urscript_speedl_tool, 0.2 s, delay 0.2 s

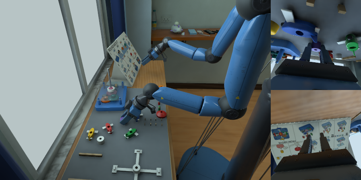R 39 534 1173, -75 66 2, -3 0 -100, 30. L -84 603 640, -61 79 6, -9 0 -100, 31. Base. Camera 1502, -2 55 83, 100 4 0

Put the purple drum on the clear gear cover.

speedl(in_tool([0.000, 0.000, 0.000, 0.00, 0.00, 0.00]), a=5) # right
rq_move(175) # right
speedl(in_tool([-0.127, -0.062, -0.107, 0.00, 0.00, 0.00]), a=5) # left
rq_move(254) # left
set_base([0.000, 0.000, 0.00])
